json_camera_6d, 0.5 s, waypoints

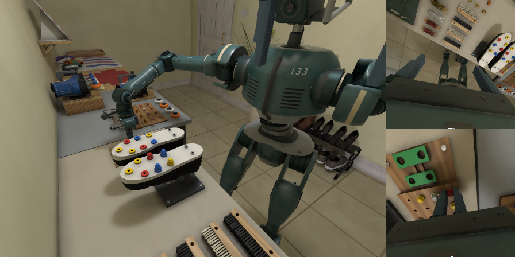R -292 49 873, 0 86 51, -53 -43 73, 15. L 136 -76 217, -1 86 52, -74 -35 58, 110. Base. Camera 527, 1 -86 -52
{"right": {"position": [-0.292, 0.049, 0.873], "rotation": [-0.849, 0.265, -0.457, -0.528, -0.432, 0.731], "gripper": 0.015}, "left": {"position": [0.136, -0.076, 0.217], "rotation": [-0.676, 0.378, -0.633, -0.737, -0.354, 0.576], "gripper": 0.110}, "base": [0.000, 0.000, 0.000]}

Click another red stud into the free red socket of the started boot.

{"right": {"position": [-0.290, 0.016, 0.851], "rotation": [-0.849, 0.265, -0.456, -0.528, -0.432, 0.731], "gripper": 0.000}, "left": {"position": [0.136, -0.076, 0.217], "rotation": [-0.676, 0.378, -0.633, -0.737, -0.354, 0.576], "gripper": 0.110}, "base": [0.000, 0.000, 0.000]}
